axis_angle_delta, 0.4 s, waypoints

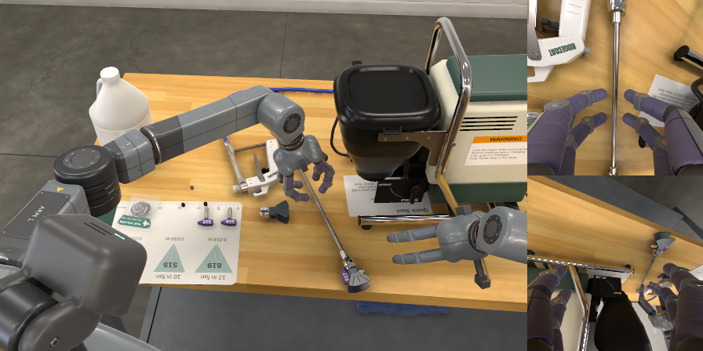R 678 -311 166, 45 38 -81, -65 76 0, 151, tips 22 -88 176, 22 88 176, -22 87 176, -22 -88 176. L 808 7 52, 19 -22 -96, 64 -72 29, 27, tips 22 23 176, 22 -23 176, -22 -23 176, -22 23 176. Camera -63 -275 1090, 61 29 -74, 40 -91 -2

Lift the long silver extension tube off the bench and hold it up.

right position: 0.0 0.0 0.0; rotation: -0.27 -0.47 0.84 0.1; thumb: 0.0 0.1 0.0; index: 0.0 -0.1 0.0; middle: 0.0 -0.1 0.0; ring: 0.0 0.0 0.0
left position: 0.4 -0.6 -2.3; gripper: 2.2; thumb: 0.0 -0.4 0.0; index: 0.0 0.4 0.0; middle: 0.0 0.3 0.0; ring: 0.0 -0.4 0.0
